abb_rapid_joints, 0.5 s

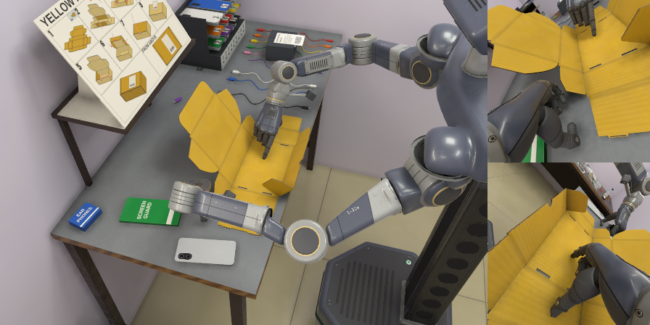R joints 41 71 -87 81 98 -63 -59, 510 -90 13, 11 1 -99, 1 100 1, 72, tips 15 -13 123, 15 105 124, 6 43 74, -10 40 67, -21 39 60. L joints 31 70 -65 39 97 -79 -73, 617 208 8, -4 -7 -100, -28 96 -5, 25, tips 16 -19 107, 16 -75 107, 6 -43 74, -10 -40 66, -22 -39 59. Torso joints 541. Base. Camera 273 907 1005, 21 -65 -73, -96 -29 -2
T_ROB_R: MoveAbsJ [41.3,70.7,-86.7,81.3,97.7,-62.6,-58.5], vmax, fine, tool0;
T_ROB_R: g_MoveTo 71.5;
T_ROB_R: Set_thumb [14.8,-12.6,122.8];
T_ROB_R: Set_index [15.2,104.6,123.7];
T_ROB_R: Set_middle [5.9,43.3,74.0];
T_ROB_R: Set_ring [-9.6,39.7,66.9];
T_ROB_R: Set_little [-21.2,39.1,59.8];
T_ROB_L: MoveAbsJ [31.1,70.0,-64.5,39.1,97.2,-79.5,-73.2], vmax, fine, tool0;
T_ROB_L: g_MoveTo 25.4;
T_ROB_L: Set_thumb [15.8,-18.7,106.8];
T_ROB_L: Set_index [16.3,-74.9,107.5];
T_ROB_L: Set_middle [6.1,-43.4,74.2];
T_ROB_L: Set_ring [-9.8,-39.9,65.8];
T_ROB_L: Set_little [-21.7,-39.1,59.4];
Set_torso [541.0];
Set_base [0.0,0.0,0.0];

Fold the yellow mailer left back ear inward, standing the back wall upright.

T_ROB_R: MoveAbsJ [40.9,69.9,-87.5,80.3,97.3,-62.5,-59.4], vmax, fine, tool0;
T_ROB_R: g_MoveTo 56.3;
T_ROB_R: Set_thumb [17.0,2.2,126.8];
T_ROB_R: Set_index [17.8,91.3,127.1];
T_ROB_R: Set_middle [5.8,43.3,73.9];
T_ROB_R: Set_ring [-9.7,39.7,67.1];
T_ROB_R: Set_little [-20.6,38.3,60.0];
T_ROB_L: MoveAbsJ [42.3,64.4,-66.6,62.5,92.8,-75.6,-63.2], vmax, fine, tool0;
T_ROB_L: g_MoveTo 25.3;
T_ROB_L: Set_thumb [15.8,-18.9,106.8];
T_ROB_L: Set_index [16.1,-74.8,107.5];
T_ROB_L: Set_middle [6.1,-43.3,74.3];
T_ROB_L: Set_ring [-9.9,-40.0,65.7];
T_ROB_L: Set_little [-21.5,-39.1,59.4];
Set_torso [539.4];
Set_base [0.0,0.1,0.0];
